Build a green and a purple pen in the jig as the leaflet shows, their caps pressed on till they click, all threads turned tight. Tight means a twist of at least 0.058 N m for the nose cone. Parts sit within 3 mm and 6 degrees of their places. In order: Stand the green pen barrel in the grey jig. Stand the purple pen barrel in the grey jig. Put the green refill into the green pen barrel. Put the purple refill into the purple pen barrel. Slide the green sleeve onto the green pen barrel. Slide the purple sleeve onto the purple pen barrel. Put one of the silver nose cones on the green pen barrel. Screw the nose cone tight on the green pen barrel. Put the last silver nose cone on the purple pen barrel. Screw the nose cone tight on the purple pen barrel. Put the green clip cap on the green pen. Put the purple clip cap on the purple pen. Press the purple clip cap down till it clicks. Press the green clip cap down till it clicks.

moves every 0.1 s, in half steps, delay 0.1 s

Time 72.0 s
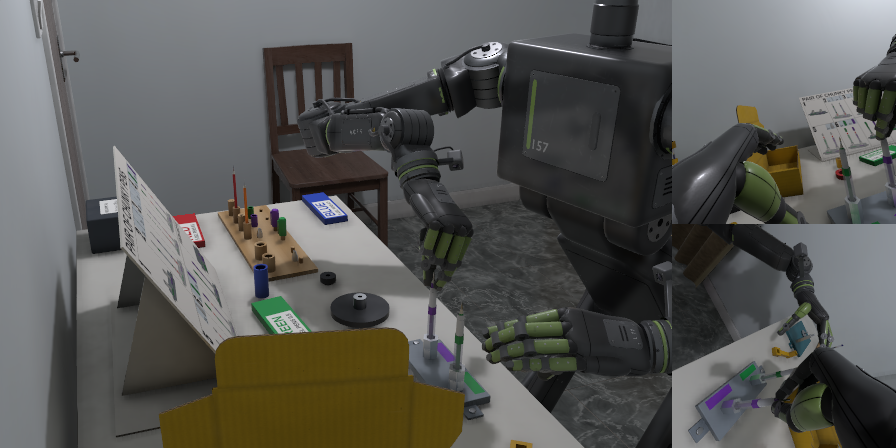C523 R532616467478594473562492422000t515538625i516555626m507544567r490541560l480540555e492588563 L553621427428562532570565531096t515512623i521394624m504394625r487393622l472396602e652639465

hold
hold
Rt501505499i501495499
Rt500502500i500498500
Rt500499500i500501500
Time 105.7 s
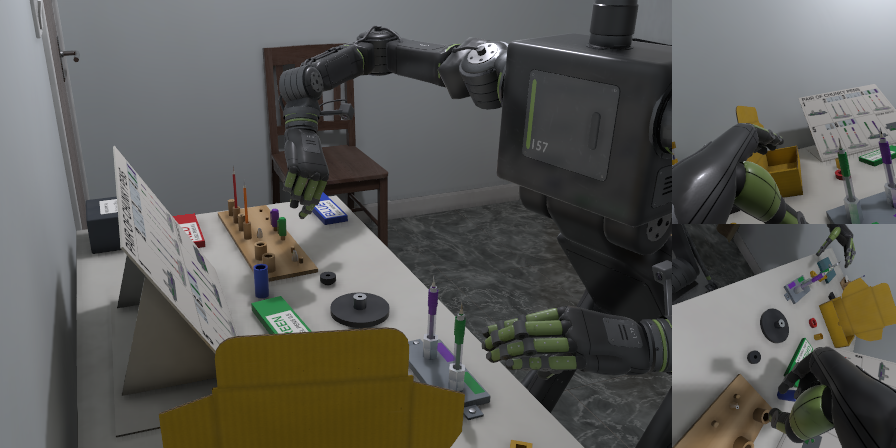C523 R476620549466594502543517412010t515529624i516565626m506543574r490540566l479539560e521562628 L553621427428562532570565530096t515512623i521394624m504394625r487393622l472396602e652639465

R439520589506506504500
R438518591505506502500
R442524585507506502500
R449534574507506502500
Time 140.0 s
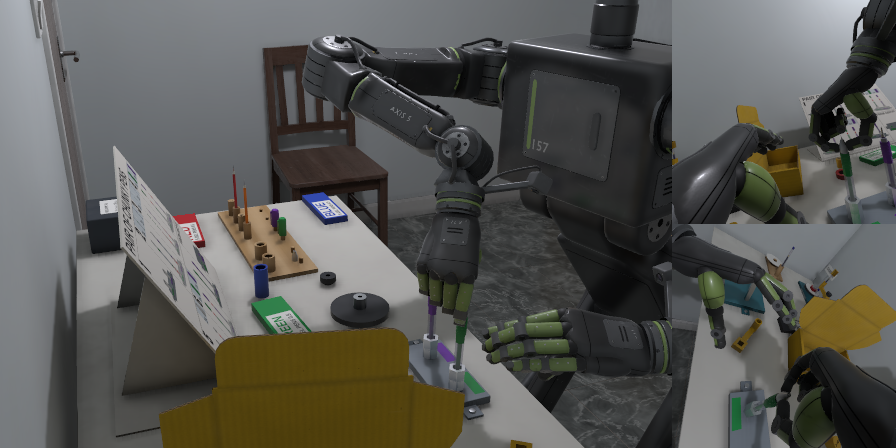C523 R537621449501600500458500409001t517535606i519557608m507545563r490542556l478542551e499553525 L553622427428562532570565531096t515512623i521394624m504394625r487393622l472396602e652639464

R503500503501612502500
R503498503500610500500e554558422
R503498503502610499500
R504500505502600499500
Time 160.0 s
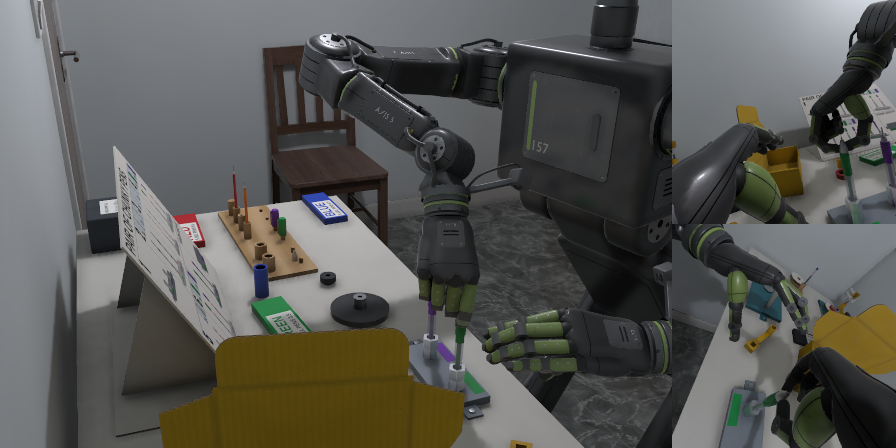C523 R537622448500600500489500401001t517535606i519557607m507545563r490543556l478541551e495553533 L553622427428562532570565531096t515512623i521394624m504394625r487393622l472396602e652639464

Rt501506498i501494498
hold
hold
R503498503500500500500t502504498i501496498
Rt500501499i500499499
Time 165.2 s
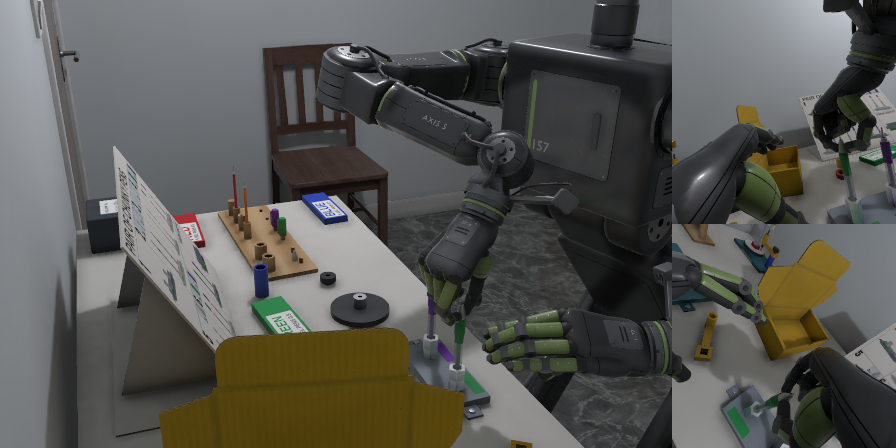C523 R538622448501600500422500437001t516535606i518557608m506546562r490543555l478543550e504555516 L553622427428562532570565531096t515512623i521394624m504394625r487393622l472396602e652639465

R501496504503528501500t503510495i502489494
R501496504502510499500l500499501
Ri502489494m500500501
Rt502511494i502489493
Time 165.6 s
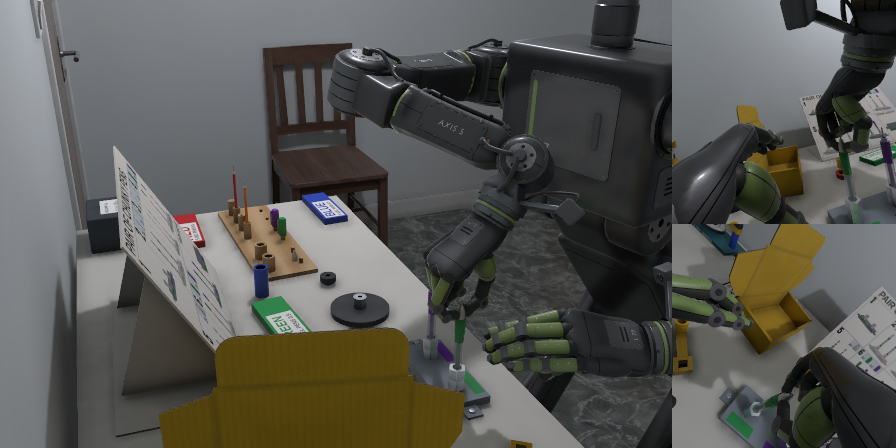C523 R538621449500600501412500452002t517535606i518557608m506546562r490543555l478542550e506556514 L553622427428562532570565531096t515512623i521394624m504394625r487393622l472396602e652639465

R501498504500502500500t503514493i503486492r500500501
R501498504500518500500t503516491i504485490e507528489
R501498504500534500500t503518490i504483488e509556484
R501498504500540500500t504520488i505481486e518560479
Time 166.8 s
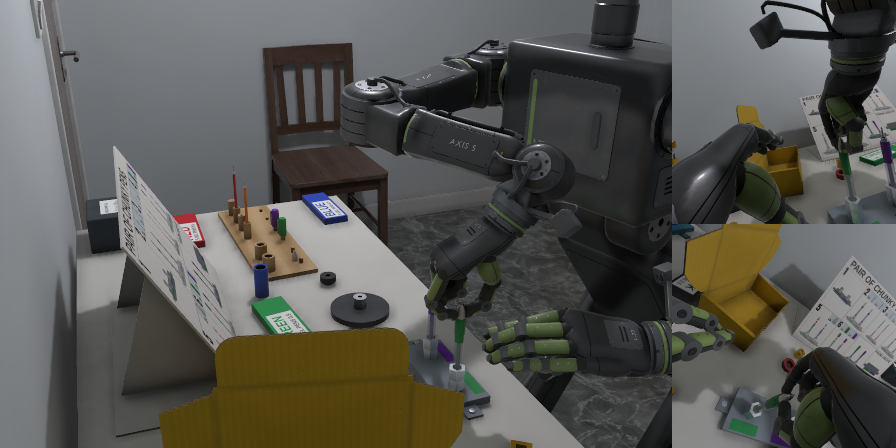C523 R538621449500600501402500481002t515535606i518557608m506546563r490543556l478542551e510566509 L553622427428562532570565531096t515512623i521394624m504394625r487393622l472396602e652638465

Rt500495501i500505500
Rt501494501i499507499m500499505r500498503l501498502
R499498503t502498500i499504500m500498507r500499503l501497503
Rt502500499m500498507r500498507l500500504
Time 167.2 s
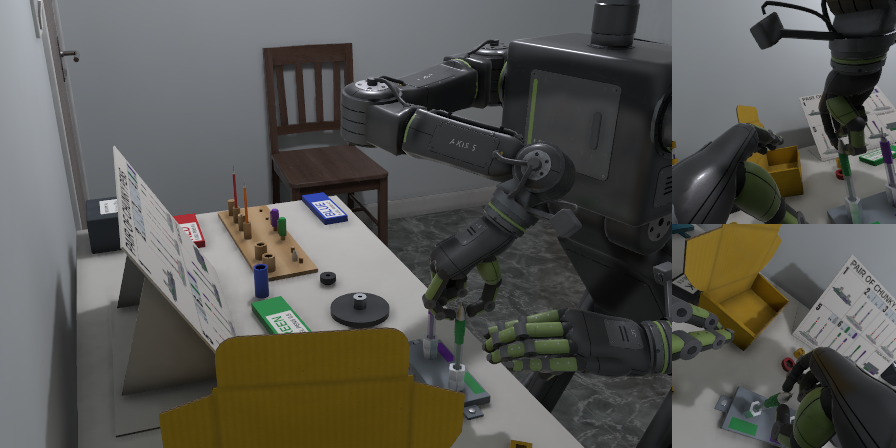C523 R538621449500600501402501481010t515529607i518564608m506545566r490542558l478540552e510566509 L553622427428562532570565531096t515512623i521394624m504394625r487393622l472396602e652638465

Rm500500506r500500504l500500503
Rm500500504r500500504
Rr500500502l500500502
Rm500500502l501500502
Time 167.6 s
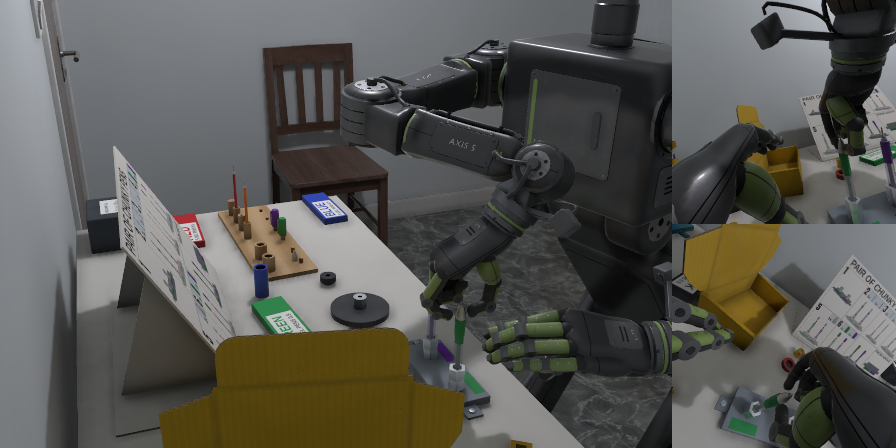C523 R538621449500600501402501481009t517530606i517564608m506543573r490541564l478540557e510566509 L553622427428562532570565531096t515512623i521394624m504394625r487393622l472396602e652638465

Rr500500502
R501498502500496500500r500500502l500500502
R501498502500480500500r500499501l500500502
R501498502498458501500r500499501
R499498503498430501500
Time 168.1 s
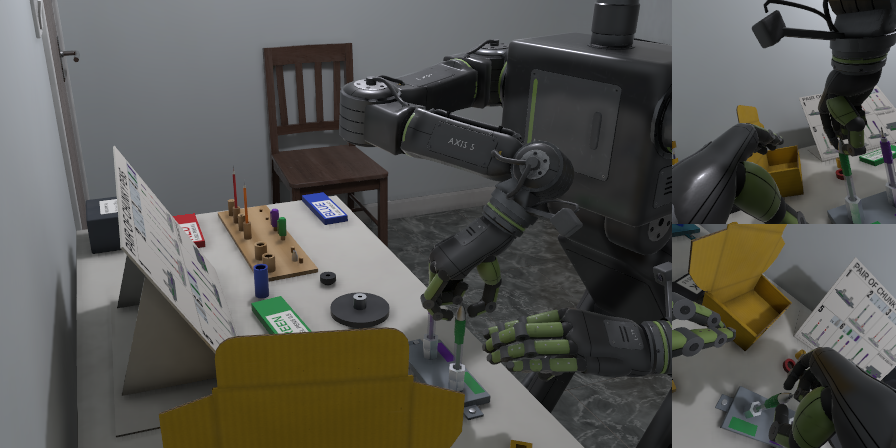C523 R538621449500600501404501471009t517530606i517564608m506543574r490541566l478540559e508565511 L553622427428562532570565531096t515512623i521394624m504394625r487393622l472396602e652638465

R499498503499408498500l501499500e453478564
R499498503499400498500
R501498502500400500500
R500498500500398500500e462492571
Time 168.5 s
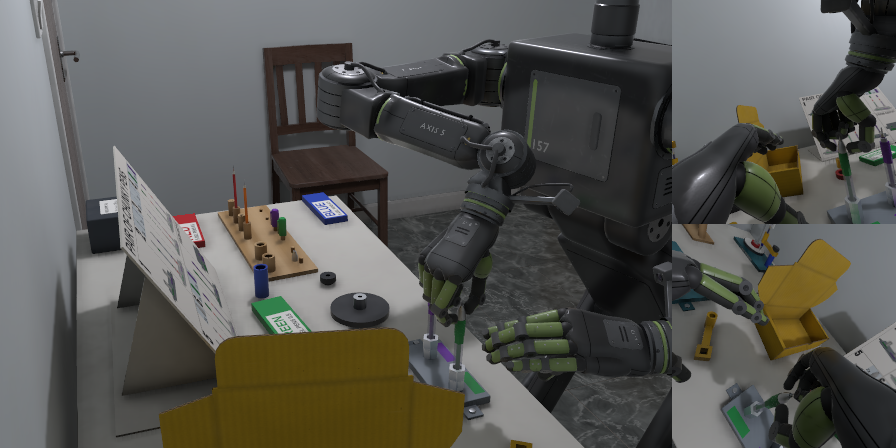C523 R538622449500600501442501419009t517530606i517564608m506543574r490540566l479539559e497562526 L553622427428562532570565531096t515512623i521394624m504394625r487393622l472396602e652639465

R500496500499402498500
R498496501497420499500e481490546
R498496501497442499500
R500498500499468498500
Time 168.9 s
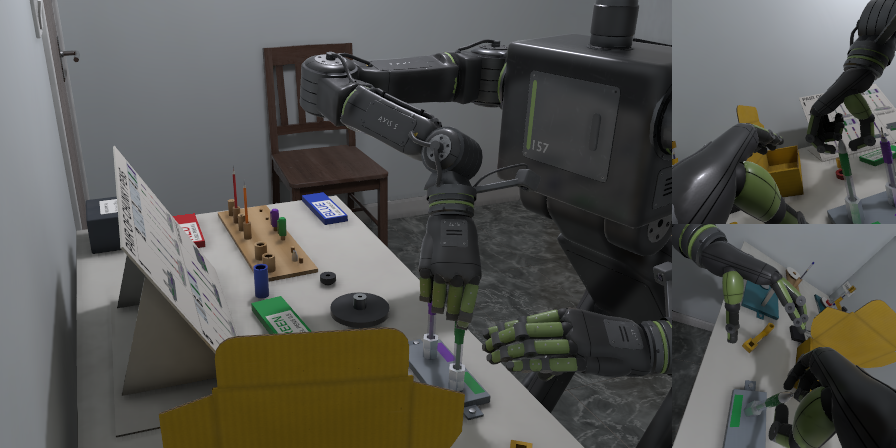C523 R537621448500600500502500400009t517530606i517564608m506543574r490540566l479539559e493560535 L553621427428562532570565531096t515512623i521394624m504394625r487393622l472396602e652638465

R501498502499488498500
hold
hold
Rt501505500i501495500
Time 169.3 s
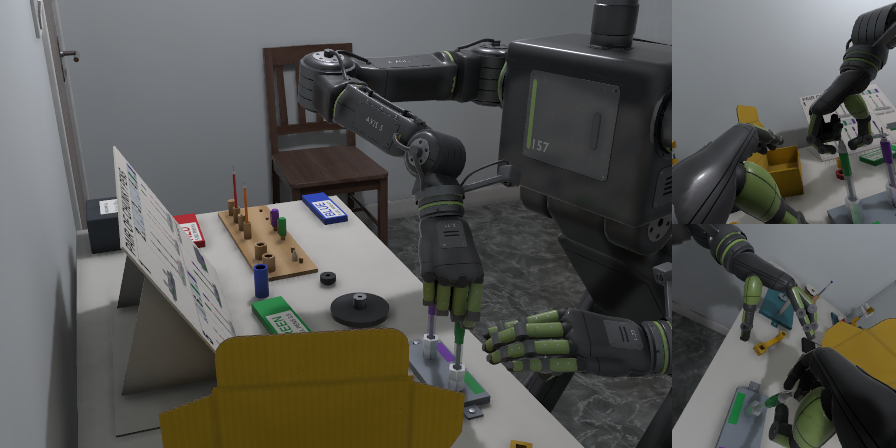C523 R537621448500600500512500401009t517530606i517564608m506543574r490540566l479539559e493560536 L553622427428562532570565531096t515512623i521394624m504394625r487393622l472396602e652639465

hold
R501498502i501495500
Rt500502500i500495500
Rt499500500i500497500
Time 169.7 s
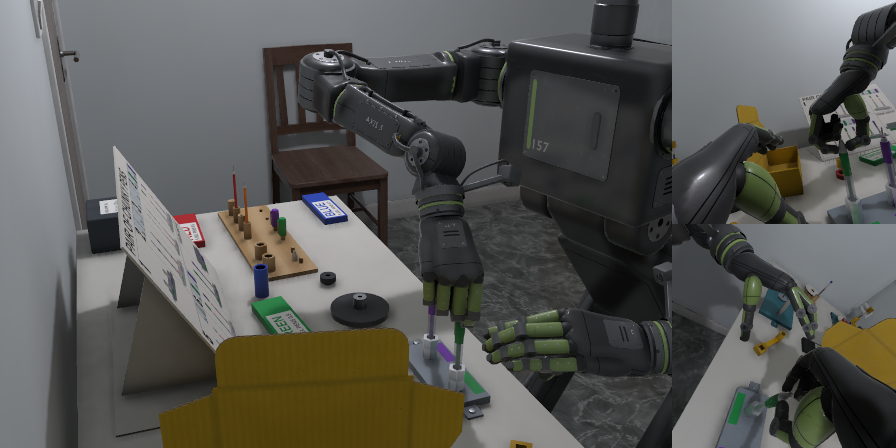C523 R537621448500600500512500401003t518534606i519560608m506543574r490540566l479539559e493560536 L553622427428562532570565531096t515512623i521394624m504394625r487393622l472396602e652639465

Rt500505496i501492495m500500499r500500499l500500499
Rt502514492i503486490m500500497r500500497l500500498
Rt503520487i504481486l500500497
Rt503519488i504482487m500500497r500500497
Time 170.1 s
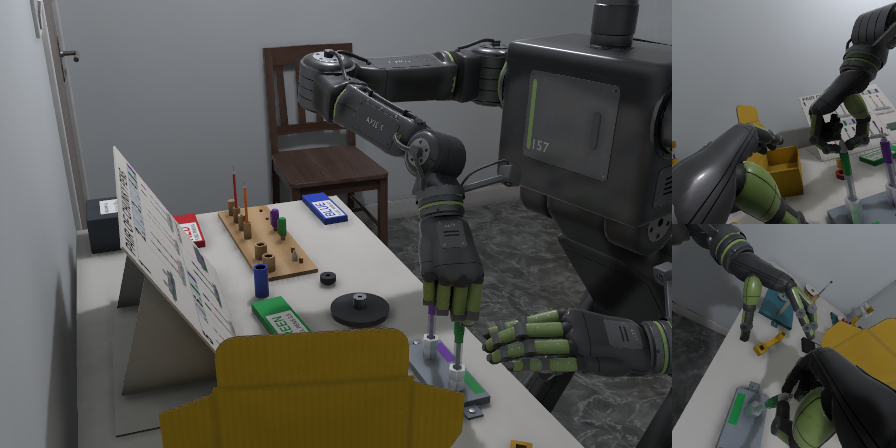C523 R537621448500600500512500401001t517535605i519557608m506544572r490540564l479539558e493560536 L553622427428562532570565531096t515512623i521394624m504394625r487393622l472396602e652639465

Rt503520488i504481487m500500497r500500497l501501497
Rt502515492i503484491m500500497r500500497
Rt501511494i502488493m500500497r500500497l501501498
Rt501509495i502489494m500500497r500500497l500500498
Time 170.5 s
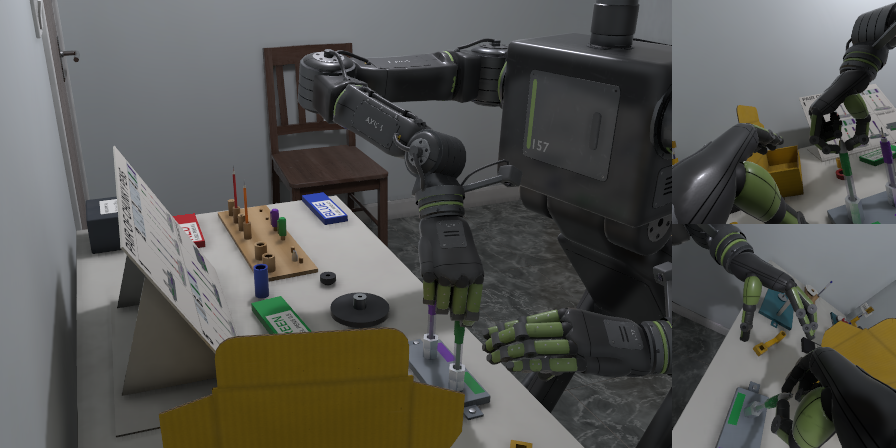C523 R537621448500600500512500401000t517535606i518557608m506544569r491540561l479540555e493560536 L553622427428562532570565531096t515512623i521394624m504394625r487393622l472396602e652639465

R501498502500504500500m500500497l500500498
R501498502500520500500m500500497r499501497l500500498
R501498504500538500500
R501498504500548500500m500501498l500501499
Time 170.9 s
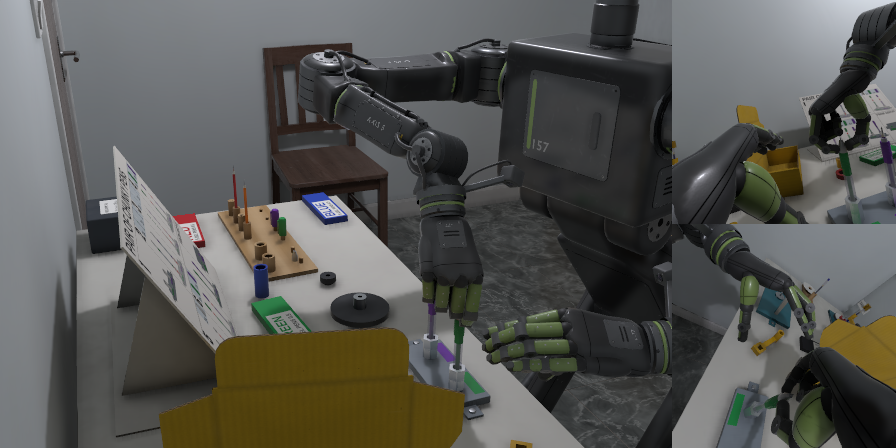C523 R537621448501600500502500400001t517535606i518557608m506544565r490540557l479540552e493561535 L553622427428562532570565531096t515512623i521394624m504394625r487393622l472396602e652639465

R501498504500548500500e509500478
R500498504501548502500m500501498r500502499
R500498506501550502500l500501499
R502498506500550500500
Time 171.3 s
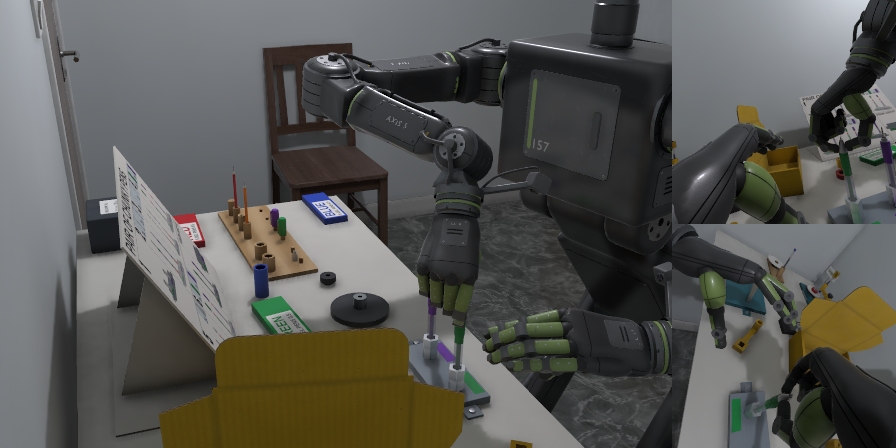C523 R537621448500600500467500406001t516535606i518557608m506545563r490542556l479541551e496561529 L553622427428562532570565531096t515512623i521394624m504394625r487393622l472396602e652638465

R501498504500550500500
R501498504500550500500t505512494i503487492r500501500e523498459
R501498504500546500500t505514493i503485491
R501498504500528500500t505512494i503487492
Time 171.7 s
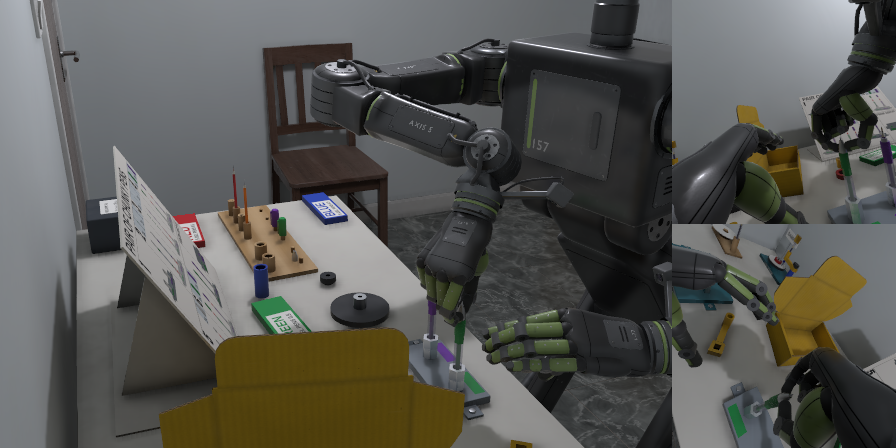C523 R537621448500600500435500424001t515535606i518557608m506545562r490543556l478542551e500562521 L553622427428562532570565531096t515512623i521394624m504394625r487393622l472396602e652639465

Rt505514493i503486491
Rt506516491i504484489
Rt506518489i504482487
R503498503500502500500t506521487i505479485
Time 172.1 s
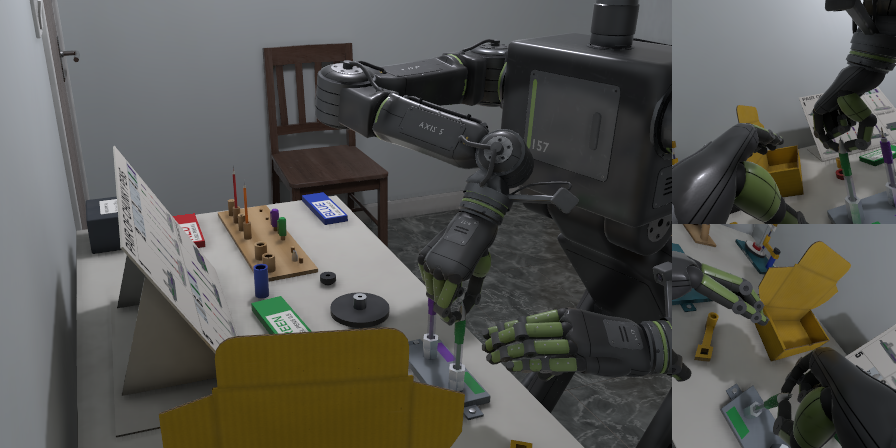C523 R537621448501600500429500429001t515535606i518557608m506545562r490543556l478542551e500562521 L553622427428562532570565531096t515512623i521394624m504394625r487393622l472396602e652639465

R503498503500518500500
R503498503500534500500
R503498503500542500500i505479484
R503500503500540500500
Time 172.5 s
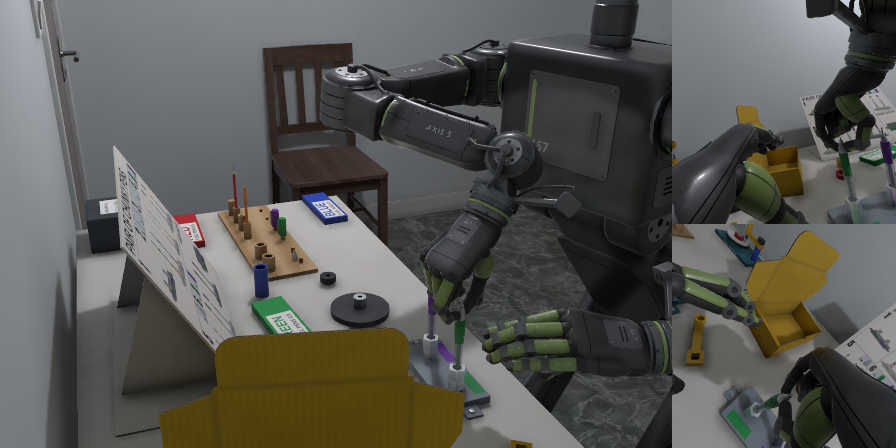C523 R538621448500600500416500445001t514535606i519557609m506545562r490543556l478542551e504563516 L553622427428562532570565531096t515512623i521394624m504394625r487393622l472396602e652639465

R503500503500526500500
hold
Rt510521486
hold
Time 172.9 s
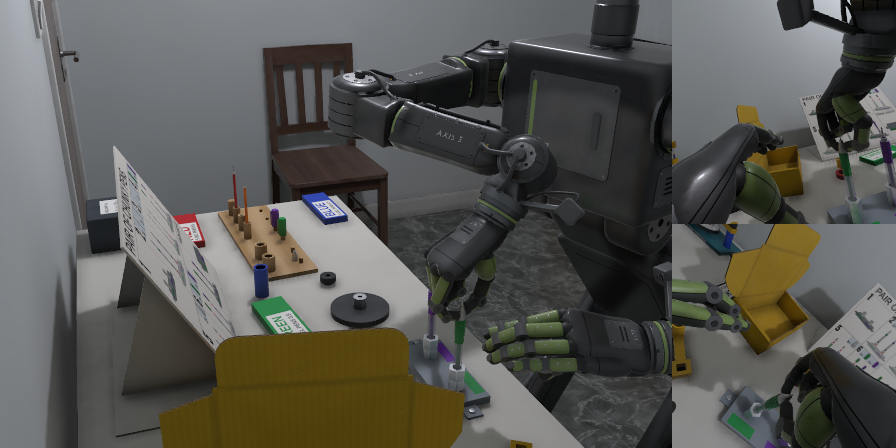C523 R538621448500600499411500455000t513535606i519557609m506545562r490543556l478542551e505564514 L553622427428562532570565531096t515512623i521394624m504394625r487393622l472396602e652639465

Rt508516491i504484489
Rt502506497i501494497
Rt499499500i500501500
Rt499496501i500503500
Rt500494501i500505500
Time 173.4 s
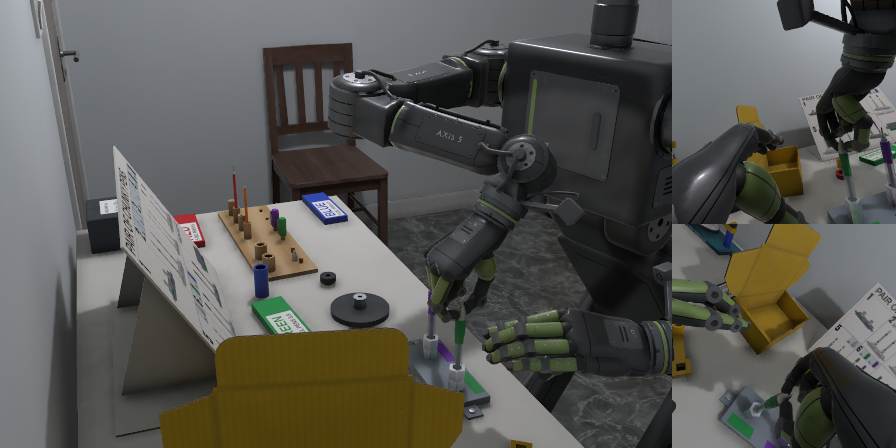C523 R538621448500600500411500455002t512535606i518558609m506545562r490543556l478542551e505564514 L553622427428562532570565531096t515512623i521394624m504394625r487393622l472396602e652639465

Rt503493500i499507499m500499505r500498503l500499503
Rt504498500m500498507r500499503
Ri499502500m500498508r500498507l501498506
Rt502502500m500500506r500500504l500499503
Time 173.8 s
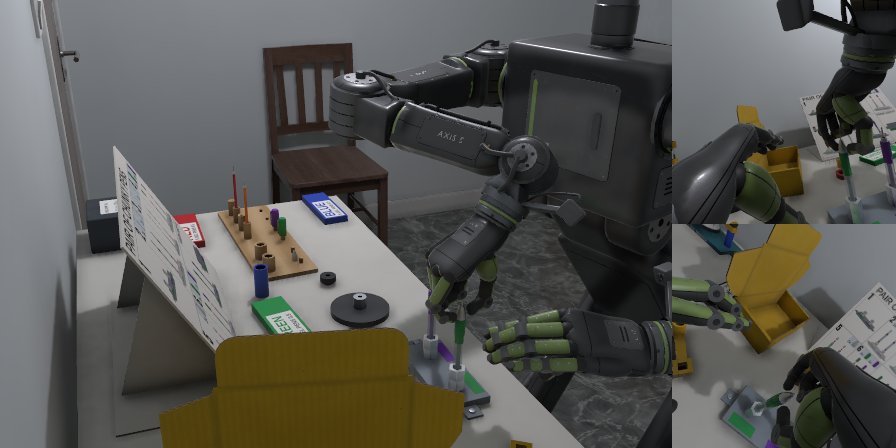C523 R538622449500600500411500455010t516529606i518565608m506543568r490542559l478541553e505565514 L553622427428562532570565531096t515512623i521394624m504394625r487393622l472396602e652639465

Ri500499500m500501505r500500504
Rr500500502l500500502
Rt501500500r500500502
Rr500500502
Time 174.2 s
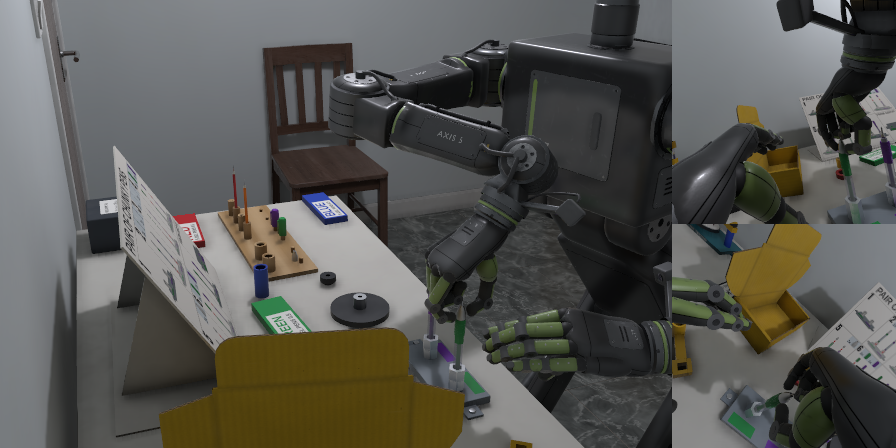C523 R538621448500600500411500455009t517530606i518564608m506544574r490541564l478539557e505565514 L553622427428562532570565531096t515512623i521394624m504394625r487393622l472396602e652639465

R499496503500496500500r500499501l500500502
R499496503500478500500r500499501e490488512
R499498503500456500500l501500501
R499498503500430500500
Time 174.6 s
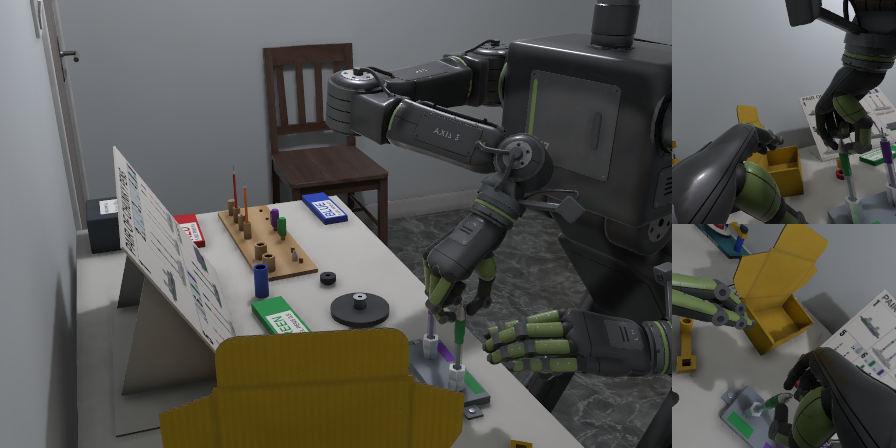C523 R538621448500600500419500441009t518530606i518564608m506544574r490540566l478539559e503563517 L553622427428562532570565531096t515512623i521394624m504394625r487393622l472396602e652638465

R499498503500408500500e459488567
R499498503500398500500
R501498502498398501500
R500498500497416499500
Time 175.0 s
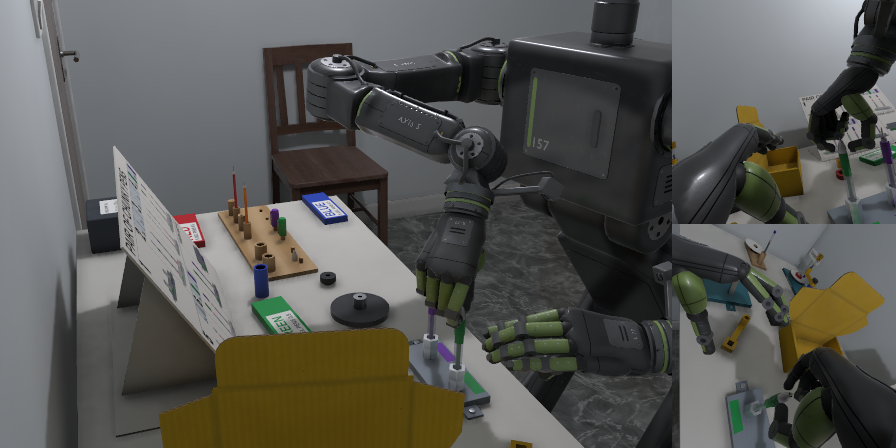C523 R537621448499600501477500403009t518530606i518564608m506544574r490540566l479539559e495561531 L553622427428562532570565531096t515512623i521394624m504394625r487393622l472396602e652638465

R500496500497440499500e487488533
R500496500499468498500
hold
R501498502500498500500
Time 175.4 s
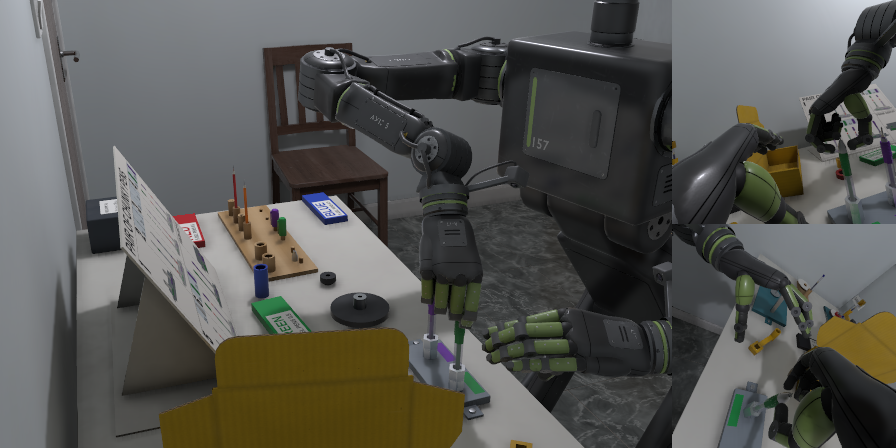C523 R537621448500600500505500400009t518530606i518564608m506544574r490540566l479539559e493559535 L553622427428562532570565531096t515512623i521394624m504394625r487393622l472396602e652638465

hold
hold
R501500504
hold
hold
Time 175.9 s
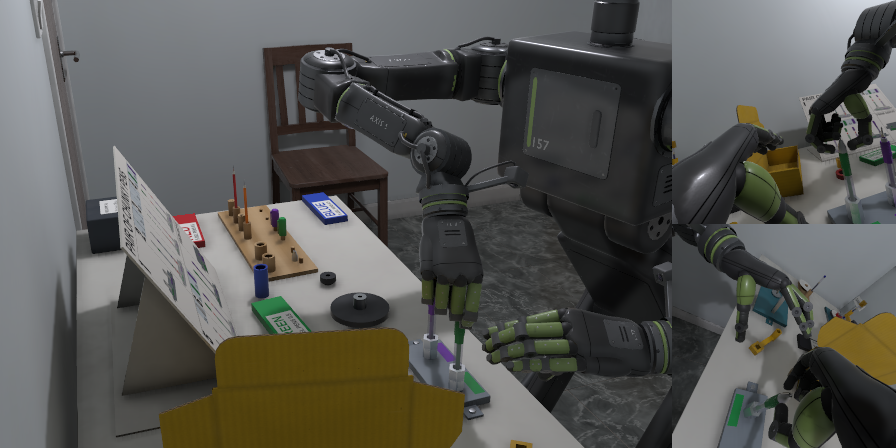C523 R537621448500600500505500400009t518530606i518564608m506544574r490540566l479539559e493559535 L553622427428562532570565531096t515512623i521394624m504394625r487393622l472396602e652638465

R501498504
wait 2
Rt500505500i501495500
hold
Ri501495500
Ri500495500
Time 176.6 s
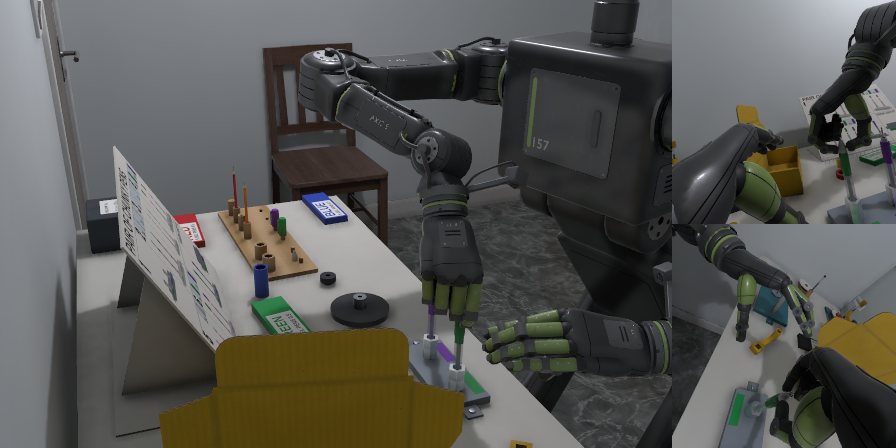C523 R538621448500600500505500400002t518534606i518560608m506544574r490540566l479539559e493559535 L553622427428562532570565531096t515512623i521394624m504394625r487393622l472396602e652638465

Rt500500499i500496498
Rt501508495i502490494m500500498r500500498l500500498
Rt502515490i503485489m500500497r500500497
Rt502518489i503484489m500500497l500500497
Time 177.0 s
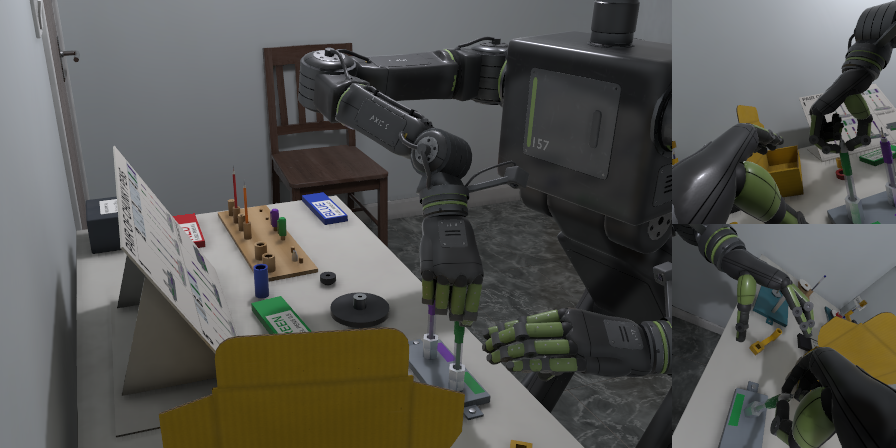C523 R537621448500600500505500400001t518535606i519557607m507544572r490540564l479540558e493559535 L553622427428562532570565531096t515512623i521394624m504394625r487393622l472396602e652638465

Rt502515492i502485492m500500497r500500497
Rt501511495i501489495m500500497r500500497l501501498
Rt501509495i500490495m500500497r500500497l501501498
Rm500500497r500500497l500501498
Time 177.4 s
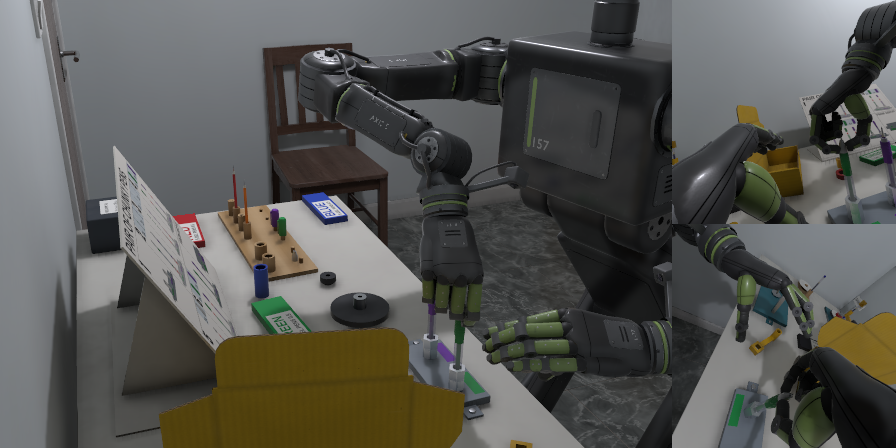C523 R538621448500600500505500400001t517535606i519557608m507544568r490540561l479540555e493559535 L553622427428562532570565531096t515512623i521394624m504394625r487393622l472396602e652638465

Ri501490494m500500497l500500498
Rm500500497r500501497l500500498
hold
R501498502500510500500m500501498l500501498
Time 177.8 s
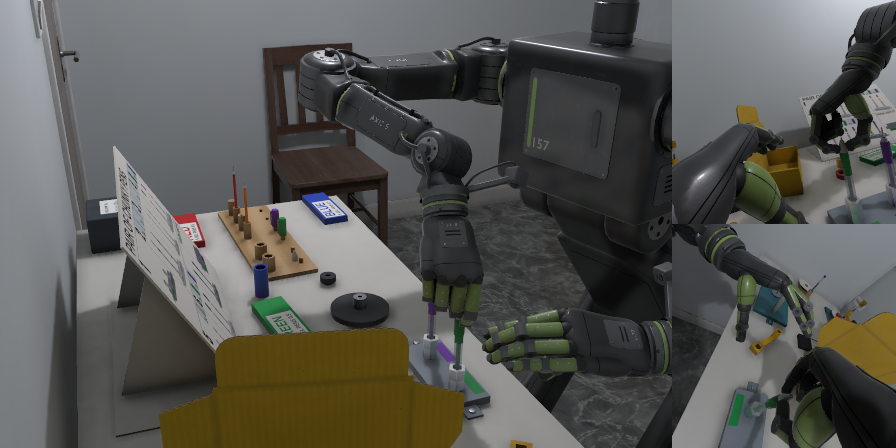C523 R538621448500600500505500400001t517535606i518557608m507544565r491541557l479541552e493559535 L553622427428562532570565531096t515512623i521394624m504394625r487393622l472396602e652638465

R501498502500528500500m500501498r499501499
R501498504500542500500
R501498504500548500500
R500498504500550500500t503510495r500502499
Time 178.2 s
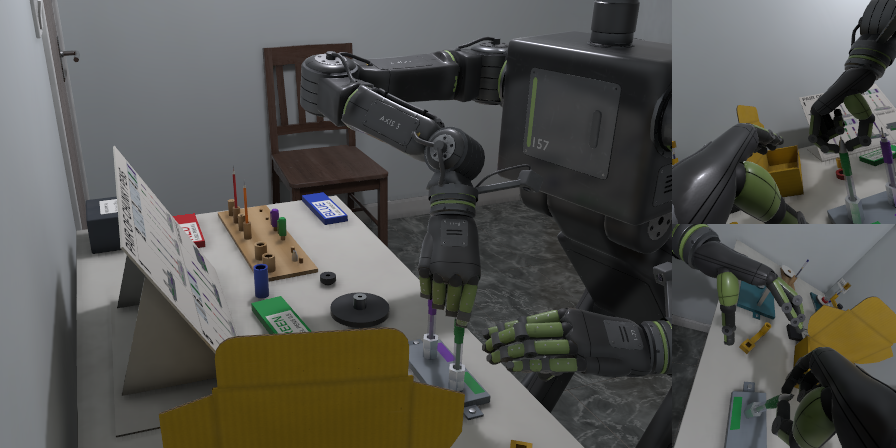C523 R538621448500600500478500402001t516535606i518557608m507545563r490542556l478541551e494561532 L553622427428562532570565531096t515512623i521394624m504394625r487393622l472396602e652638465

R500498504500550500500t503511495i502489494e514498469
R500498504501550502500t504513493i503487492
R500498504501550502500t504516491i503485490
R498498505500550500500t505518490i504483489
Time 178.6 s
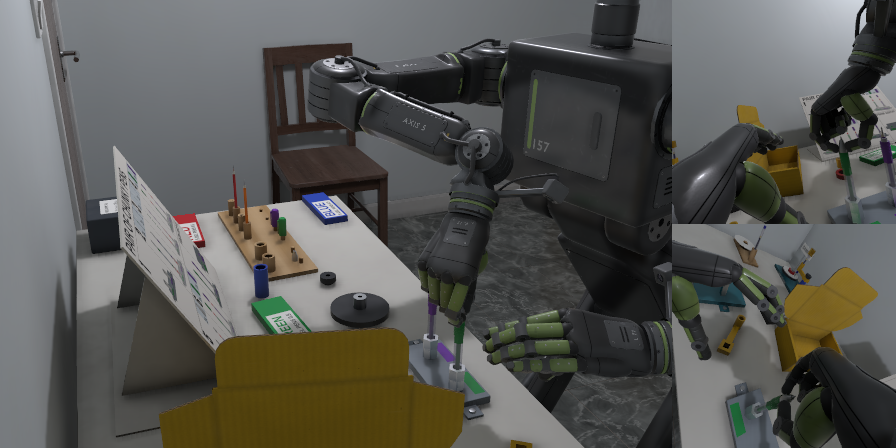C523 R538621448500600500445500416001t515535606i518558608m507545563r490543556l478541551e498562524 L553622427428562532570565531096t515512623i521394624m504394625r487393622l472396602e652638465

R498498507500550500500t506520488i504481487
R498498507502540499500t507522486i504480485
R498498507503522501500
Rt508523486i504479485e504494494
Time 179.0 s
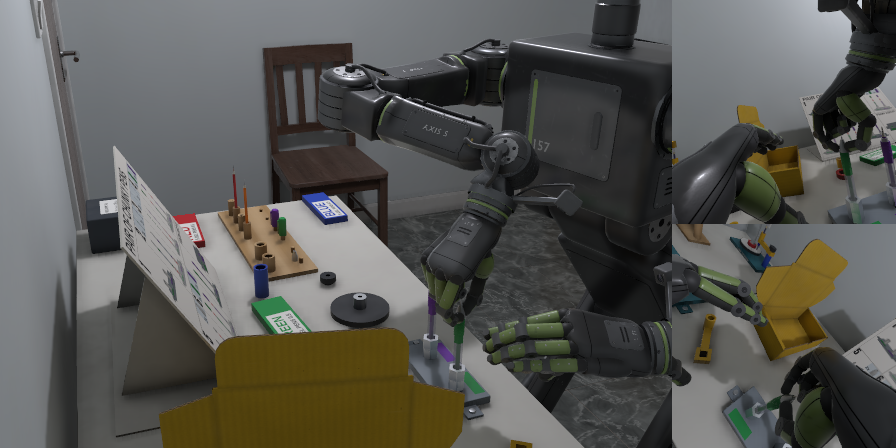C523 R538621448500600500424500434001t513535606i519557608m507545563r490543556l478541551e502563519 L553622426428562532570565531096t515512623i521394624m504394625r487393622l472396602e652638465

hold
hold
Rt505513493i502487492
Rt500501499i500498499
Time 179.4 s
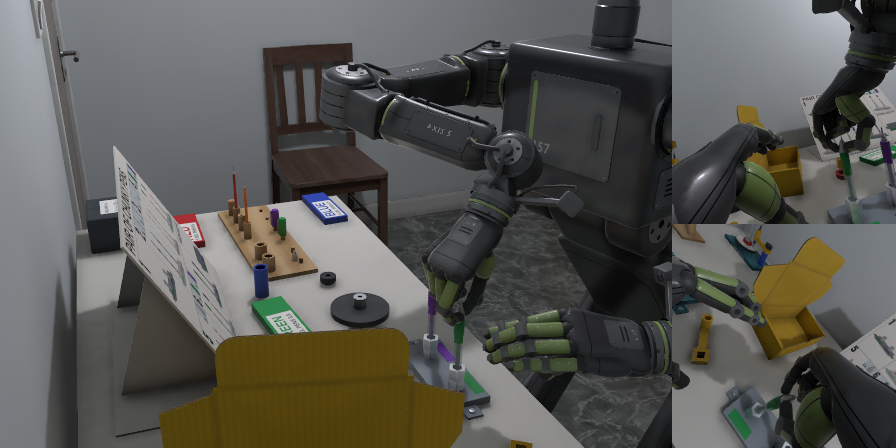C523 R538621448500600500424500435000t513536606i519557609m507545563r490543556l478541551e502562518 L553622427428562532570565531096t515512623i521394624m504394625r487393622l472396602e652639465

Rt500498500i500502500
Rt500495501i500504500
Rt501493501i499507500m500499502r500499502l500499501
Rt503495500i499506499m500499506r500498504l500499503
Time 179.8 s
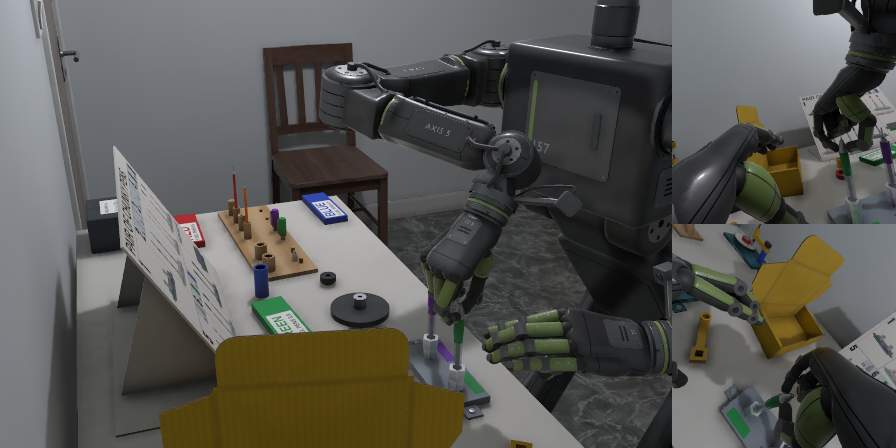C523 R538621449500600500424500435007t513531607i519562609m507545563r490543556l478541551e502562519 L553621427428562532570565530096t515512623i521394624m504394625r487393622l472396602e652639465

Rt503499500i499503499r500497505l500499503
Rt503501500m500500506r500499506l501499505
Ri500499500m500500506l500499503
Ri500499500r500501503l500500503
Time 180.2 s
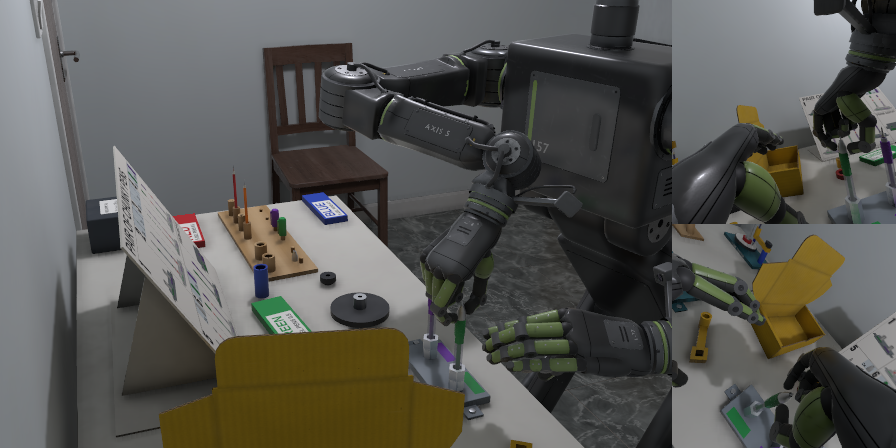C523 R538621448500600500424500435009t517530607i518564608m507544571r490541563l479540556e502562518 L553622427428562532570565531096t515512623i521394624m504394625r487393622l472396602e652639465

Rr500500502l500500502
hold
Rr500499501l501500501
Rm500500501r500499501l501500501
R501498502500498500500
R501498502500486500500r500500501
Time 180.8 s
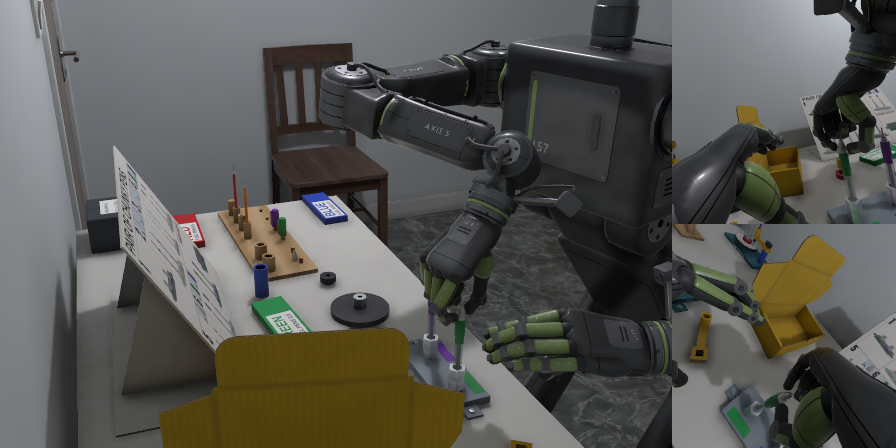C523 R538621448500600500425500434009t517530607i518564608m507544574r490540566l479540559e502562519 L553622427428562532570565531096t515512623i521394624m504394625r487393622l472396602e652639465

R499498503500468500500
R499498503500446500500e475492541
R499498503499430498500
R499498503499422498500e470490558
